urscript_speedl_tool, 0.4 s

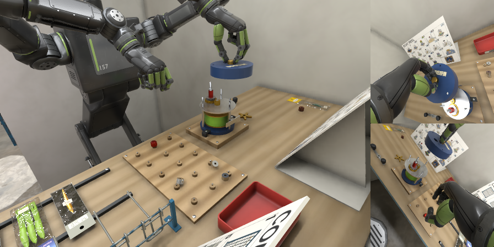R -104 235 624, 0 100 1, 92 0 -40, 13, tips 18 27 106, 18 67 108, 6 43 74, -10 40 66, -22 39 60. L 119 147 618, 6 100 0, -91 6 42, 12, tips 16 -36 123, 24 -63 125, 6 -61 125, -10 -43 56, -22 -42 51. Base. Camera 408, -3 49 87, 100 7 0

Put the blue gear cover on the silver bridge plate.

speedl(in_tool([0.000, 0.000, 0.000, 0.00, 0.00, 0.00]), a=5) # right
rq_move(219) # right
set_thumb([0.000, 0.000, 0.000]) # right
set_index([0.000, 0.000, 0.000]) # right
set_middle([0.000, 0.000, 0.000]) # right
set_ring([0.000, 0.000, 0.000]) # right
set_little([0.000, 0.000, 0.000]) # right
speedl(in_tool([-0.045, 0.105, 0.065, 0.01, -0.04, -0.67]), a=5) # left
rq_move(255) # left
set_thumb([0.000, 0.000, 0.000]) # left
set_index([0.000, 0.000, 0.000]) # left
set_middle([0.000, 0.000, 0.000]) # left
set_ring([0.000, 0.000, 0.000]) # left
set_little([0.000, 0.000, 0.000]) # left
set_base([0.000, 0.000, 0.000])
